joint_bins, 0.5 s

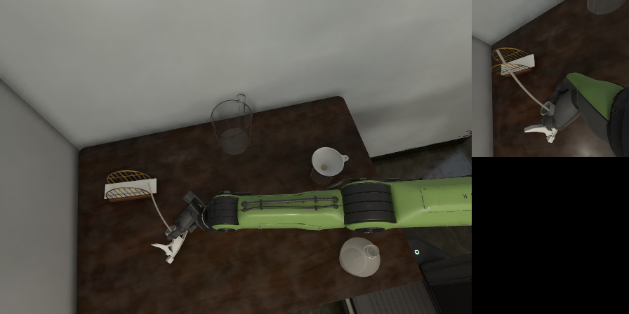R joints 68 13 15 -47 126, 808 -342 70, 83 28 -48, -18 -69 -70, 16, tips 15 25 124, 16 68 125, 7 44 68, -10 41 61. Torso joints 597. Camera 644 -120 898, -5 -43 -90, -98 20 -5

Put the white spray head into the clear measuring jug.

133 151 165 82 74 4 128 128 128 128 128 128 128 128 128 128 128 128 128
